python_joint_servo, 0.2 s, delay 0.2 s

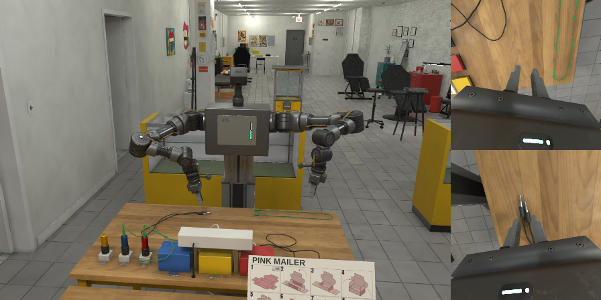R joints 82 38 -116 141 -58 -29 88, 296 -180 80, -2 26 -97, 100 8 0, 23. L joints 110 63 -116 119 -73 11 35, 419 388 203, -4 -14 -99, -94 34 -1, 23. Torso joints 840. Base. Camera 2122 126 943, -95 -9 -30, -10 100 0
right.servo_j([1.423, 0.656, -2.018, 2.456, -1.010, -0.500, 1.536])
right.gripper.move(0.023)
left.servo_j([1.923, 1.096, -2.030, 2.078, -1.282, 0.183, 0.616])
left.gripper.move(0.023)
torso.move(0.840)
base.move(0.000, 0.000, 0.000)

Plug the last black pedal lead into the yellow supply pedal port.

right.servo_j([1.410, 0.665, -2.028, 2.431, -1.015, -0.501, 1.519])
left.servo_j([1.923, 1.093, -2.029, 2.078, -1.283, 0.184, 0.620])
